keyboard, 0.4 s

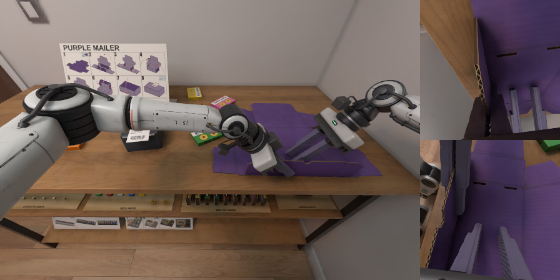R 271 400 351, -54 84 3, 3 -1 100, 29. L 232 393 289, 71 70 0, 1 -1 100, 3. Base. Head 6 43. Camera 419, 0 68 73, 100 0 0

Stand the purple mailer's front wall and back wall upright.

R> d7 r25 L> x3
